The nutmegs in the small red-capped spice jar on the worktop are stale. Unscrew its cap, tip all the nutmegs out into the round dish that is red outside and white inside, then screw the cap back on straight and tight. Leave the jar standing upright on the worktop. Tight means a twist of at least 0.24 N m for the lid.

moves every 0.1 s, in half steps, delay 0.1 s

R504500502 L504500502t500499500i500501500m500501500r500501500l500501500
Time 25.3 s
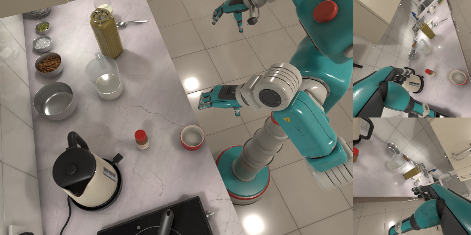C563 R534626384500600500410500544064t510492581i514569582m503570583r492570580l481569568e580609417 L523620317500600500590500456063t510508581i514431582m503430583r492430580l481431568e574616284

R502504502496508502500 L494512502506494502500t500494501i500503501m500502500r500504500l500503502
R500510504490524506500e508492498 L478534501516486501500t501475503i500513503m500508501
R496520506485540511500e508492500 L458558500528476503500t500490502i500506501m500503500
R494530508479554515500 L444578501538468504500t500504499i500500499
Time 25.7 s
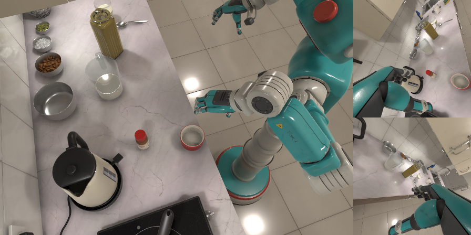C563 R533628385497600495416500554064t510492581i514569582m503570583r492570580l481569568e580608417 L519625317499600508593504463049t510495584i514438584m503435583r492433580l481434569e573619283

R492538508473564515500 L438588505542464504500e489556479
R493542510469566514500 L438592507542462504500e497536488
R495544510466566510500 L438594505542462504500e496522494
R497548510464566508500 L438594503542462504500
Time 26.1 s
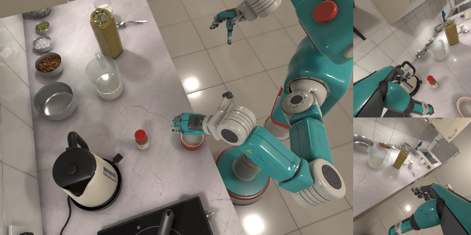C563 R530636386481596480449508586064t510492581i514569582m503570583r492570580l481569568e579609418 L505645319490592538599513493058t510503582i514438584m503434583r492434580l481434569e571630278

R494552508464566504500 L436592503544462504500
R494554506462566498500 L436592503544462504500
R494554506460564494500 L436594503544462504500
R494552506460562492500 L438594503544462504500
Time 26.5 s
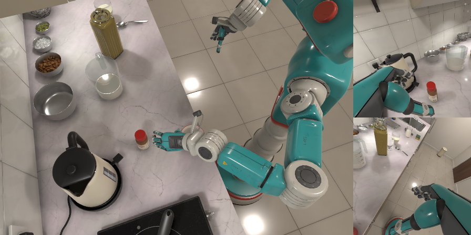C563 R528648387467588467495533594064t510492581i514569582m503570583r492570580l481569568e576614420 L490665320474575560596512525058t510504582i514437584m503434583r492434580l481434569e565634278

R496548508459560488500 L442592507540464504500
R500542506461558486500 L446588509536466504500
R500534504465554484500 L458582510528474503500
R500524504469548484500 L475572511518484503500
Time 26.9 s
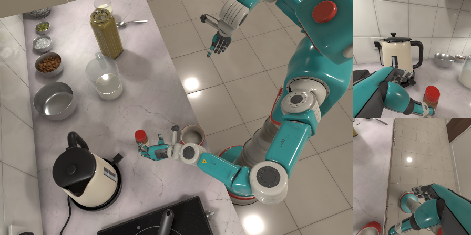C563 R526658388458581459538557573064t510492581i514569582m503570583r492570580l481569568e573622423 L476684322456555571586503551058t510504582i514437584m503434583r492434580l481434569e554647282

R502518504471542483500 L485564511510490503500
R504514502475536485500 L491556510
R504512502479532487500 L496550508502498500500
R504506502486522491500 L500532504
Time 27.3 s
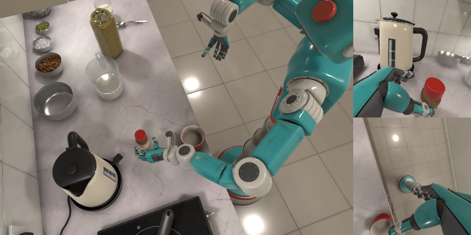C563 R526661388455577456564563545064t510492581i514569582m503570583r492570580l481569568e571627425 L472698324452550572583500556058t510504582i514437584m503434583r492434580l481434569e548657288

L502512500
L504500500
hold
hold
hold
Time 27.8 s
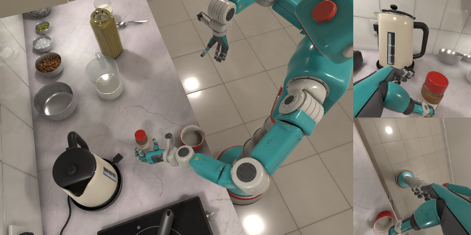C563 R526662388454577456568563538064t510492581i514569582m503570583r492570580l481569568e571628426 L472701324452550572583500556058t510504582i514437584m503434583r492434580l481434569e548662289

hold
R506500502 L508496502
hold
R506498502
hold
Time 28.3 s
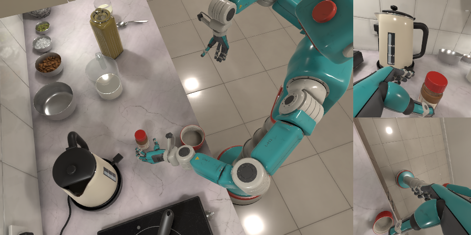C563 R526662388454577456568563538064t510492581i514569582m503570583r492570580l481569568e571628426 L472701325452550572583500556058t510504582i514437584m503434583r492434580l481434569e548661289

L504498500
L502500502
L499508510
L493518520e491532522
L485526529e488546535
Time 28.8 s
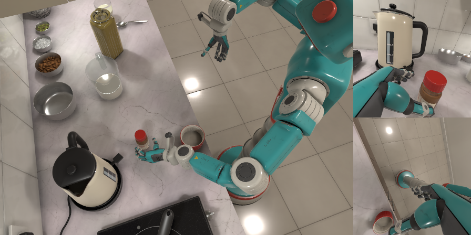C563 R526662388454577456568563538064t510492581i514569582m503570583r492570580l481569568e571628426 L471702326452550572583500556058t510504582i514437584m503434583r492434580l481434569e547662290

L482532533e484548545
L482532533e482544549
L484528531t500494500i500500499m500505500r500505500l500504502e484536547
L489520525i500500499e486526541
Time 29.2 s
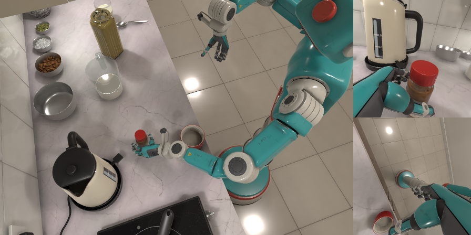C563 R526662388454577456568563538064t510492581i514569582m503570583r492570580l481569568e571628426 L467710333452550572583500556058t510504582i514437584m503434583r492434580l481435569e545672298

L495510516i500499499m500505500r500505500l500504502e490516531
L498504508t500495500i500498498m500505500r500505500l501504501
Lt500495500m500505500r500505500l501505501
Lt500495500m500505500r500505500l500506501
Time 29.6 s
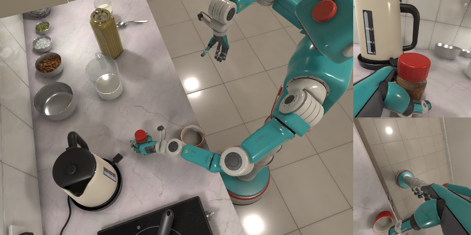C563 R526662388454577456568563538064t510492581i514569582m503570583r492570580l481569568e571628426 L464712336452550572583500556047t510497582i514439584m503441583r492441580l482441572e543676303

Lt500495500i500502499m500505500r500505500l500505500
Lt500495500i500505500m500505500r500505500l500505500
Li500506500m500505500r500505500l500504500
Lt500501500i500506500m500505500r500505500l500499500
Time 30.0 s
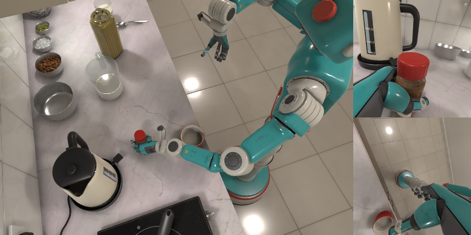C563 R526662388454577456568563538064t510492581i514569582m503570583r492570580l481569568e571628426 L464712336452550572583500556038t510492582i514441583m503447583r492446580l482447572e543676303

Li500505500m500505500r500499500l500499500
Li500505500m500505500r500499500
Li500505500m500505500
Li500505500m500500499
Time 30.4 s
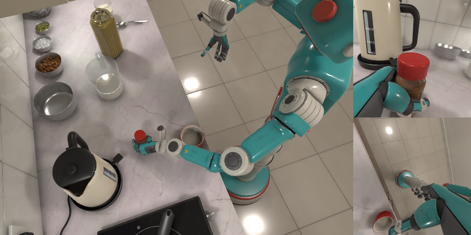C563 R526662388454577456568563538064t510492581i514569582m503570583r492570580l481569568e571628426 L464712336452550572583500556034t510494582i514448583m503452583r492447580l482446572e543676303

Li500505500m500499499
Li500505500
Li500505500
Li500505500
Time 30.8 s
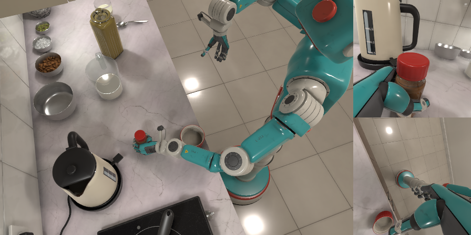C563 R526662388454577456568563538064t510492581i514569582m503570583r492570580l481569568e571628426 L464712336452550572583500556032t510494582i514453583m503451582r492447580l482446572e543676303

Lt501488499i500504499m500502500r500501500
Lt503468491i500513495m500507498r500504499l500501500
Lt505456478i499521490m500512496r500506499l500502500
Lt505458476i499524488m500514495r500508499l500503500
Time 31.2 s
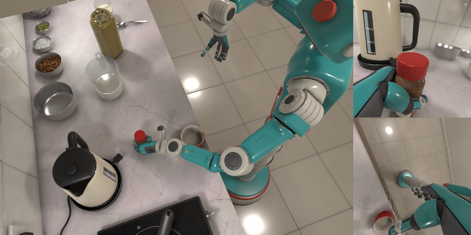C563 R526662388454577456568563538064t510492581i514569582m503570583r492570580l481569568e571628426 L464712336452550572583500556024t511488581i514456582m503452582r492447580l482447572e543676303

R504500502498504498500t500505501i500495501m500495500r500495500l500497502 L506496500t504464482i499521491
R504500502490516491500 L506492500t502473490i498515495m501511496r501506499l500504500
R506500502481530483500t500505500i500495500m500495500r500495500l500496502 L506486502r501506499
R506500500473546473500t500508501i500496500m500499500 L504482502m501507497r501505499l501504500
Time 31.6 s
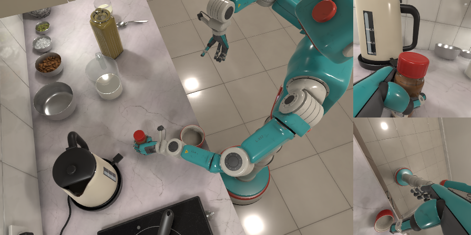C563 R526662388454577455574561529059t510497582i514565583m503566583r492566580l481566569e571628426 L465711336452550572583500556020t510486581i512457581m503455582r492450580l481448572e543675303

R504500500466556468500t501524500i500488501m500494500 L504480500t502472489m500506497
R504500502462560466500t500499500i500501500m500499500 L504474500
R506500502462562466500 L506470502t503468486i501518493m500507497r500505499
R506500502464560464500 L508468504t504465482i501520491m500509496r500506499l501504500
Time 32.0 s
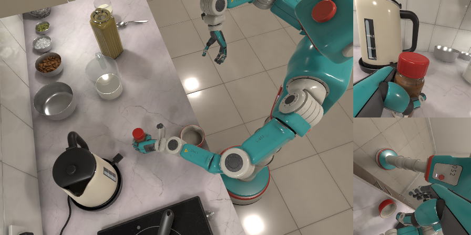C563 R526662389454576455589542480044t510507583i514559584m503562583r492564580l481564570e571632428 L464707336452550572583500556020t511486580i512457581m503455582r492451580l481448572e543672301

R506500500462560464500 L510468503498500502500t505462478i501522489m500510495r500507499
R504500500462560466500e515520523 L512464507t504462479i501521490
R504500502464560466500 L517464511498502504500i500520491r500507498l502505500
R504498502464562464500 L521466515496502506500i500519492r500508498
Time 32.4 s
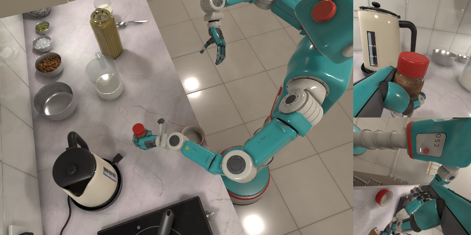C563 R526662388454576455575507434055t510498582i514564583m503563583r492564580l481564570e574637433 L466700337451550572583501556018t511485580i513459580m503456581r492451580l481448572e543668297

R506498500464562464500 L523468519494502508500
R506500500462560466500 L527470525494504508500
R504500500462560466500 L531470528494506508500
R504498502464560464500 L531472528495504510500
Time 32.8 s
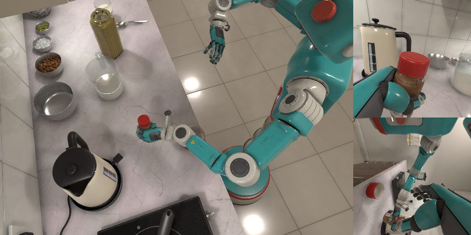C563 R526662388454576455535469411056t510498582i514564583m503563583r492564580l481564570e581641440 L470693341450550571584508553018t510485580i514459580m503456581r491451580l482448572e544666294

R504498500464560464500 L531474528495504510500
R504500500462562466500 L534476530495506510500
R504500500462562466500 L534476530493506510500
R504498502464560466500 L534476530493504512500
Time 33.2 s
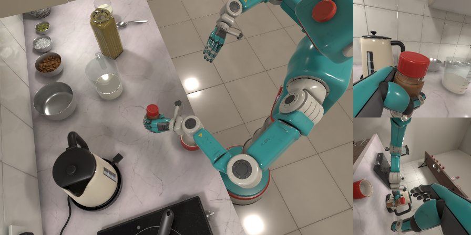C563 R526663388454577455482443420056t510498582i514564583m503563583r492564580l481564570e588643445 L477688348449549571585517550018t510485580i514459580m503456581r491451580l482448572e545666293

R502496502464560466500 L534478530493504512500
R502498500462562464500 L534482530493504510500
R502498500462562464500 L534486532495506510500
R502498500464562466500 L536488534495506512500
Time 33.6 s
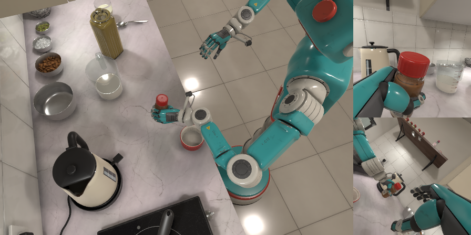C563 R526662388454577455441436451056t510498582i514564583m503563583r492564580l481564570e592636446 L482685353447549569585526547018t510485580i514459580m503456581r491451580l482448572e545666293

R502500500464562466500 L536488532493506512500i499518493r501508498l501504500
R502502500464562466500 L536492534493506510500
R500502500464562464500 L536494534493504512500
R498504498464560464500 L538496534493504512500
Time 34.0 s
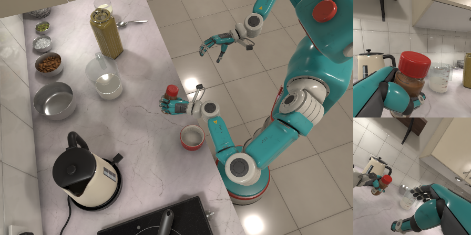C563 R526663388454576455412452509056t510498582i514564583m503563583r492564580l481564570e590628443 L490682362446547569584536541018t510486580i516459580m503456581r492451580l482447572e545670296

R498504496464560466500 L538498534493506512500
R500506496464562466500 L536500534493506512500
R500506498464562464500e468484464 L536502532493506512500
R498506498462562464500 L536504534493506510500
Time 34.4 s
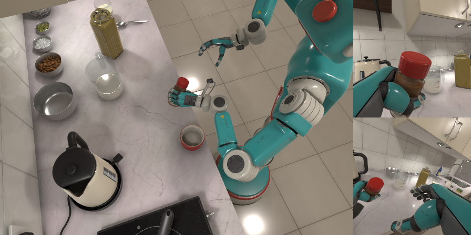C563 R525664387454577455420485558056t510498582i514564583m503563583r492564580l481564570e583625437 L498683369444546569581546535018t510486580i516459580m503456581r492451580l482447572e545675300

R500506496462562466500 L536506534493506510500e497518526
R500506496464560464500 L536506532493504512500e497518526
R500506498464560464500 L534506530493504510500
R500506498464560464500 L529506527494504508500
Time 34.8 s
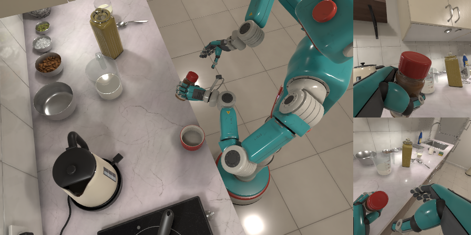C563 R524666386454577455455523586056t510498582i514564583m503563583r492564580l481564570e577623429 L505684376442545568578555530018t510486580i516459580m503456581r492451580l482447572e545679304

R500506496464558466500 L523504521496504508500
R500506496471548471500e483506481 L519502517496504506500
R502504498479536479500 L515502513496502504500
R504500500490520491500 L510500507
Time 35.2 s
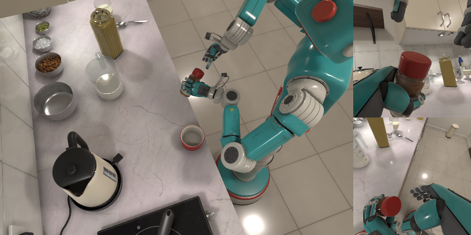C563 R523667386454577455499550587056t510498582i514564583m503563583r492564580l481564570e572624425 L509685380442544568576560526018t510486580i516459580m503456581r492451580l482447572e546682308

R504500502496506498500 Lt505463480i497517494
hold
hold
Li498519492r501509497
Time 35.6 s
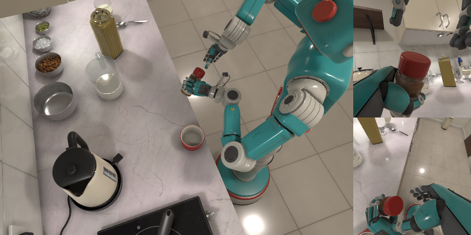C563 R523667386454577455505553585056t510498582i514564583m503563583r492564580l481564570e572625424 L509685381442544568576560526019t510486580i515458581m503456581r492451580l482447572e546683309

hold
hold
L502500500
hold
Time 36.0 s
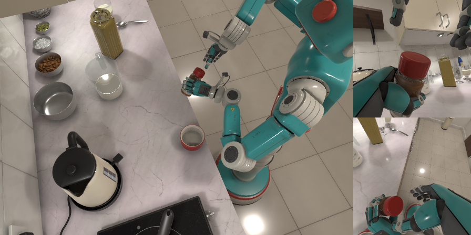C563 R523667386454577455505553585056t510498582i514564583m503563583r492564580l481564570e572625424 L509685381442544568576560526018t510486580i515459581m503456581r492451580l482447572e546683309

hold
R502500500
R496508492504502500500
R487516485508504500500e471544481
R481524483510506499500e463572480
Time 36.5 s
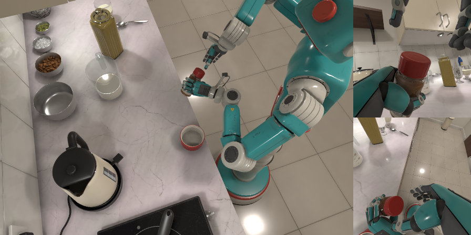C563 R522668385454577456506552585056t510498582i514564583m503563583r492564580l481564570e571625423 L509686381442544568576560526018t510486580i515459581m503456581r492451580l482447572e546683309

R479530483508506500500t500504500i500496500m500496500r500495500l500496502e469560474
R485524487
R494516492t500504500i500496500m500495500r500495500l500498501
R500508498500500502500t500504500i500496500m500495500r500495500l501496501
